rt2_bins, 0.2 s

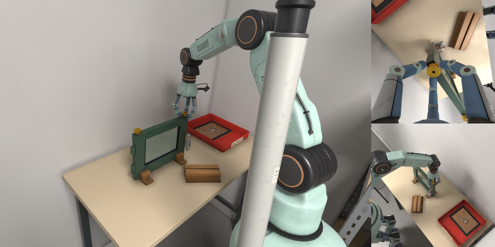R 534 18 1009, -1 0 -100, -75 66 0, 33, tips 0 -25 147, 21 12 147, -21 13 147. Base. Camera -270 519 1450, 75 -48 -46, -48 -87 11

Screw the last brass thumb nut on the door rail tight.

0 128 128 128 128 128 212 213 128 130 128 127 128 128 128 128 128 128 128 128
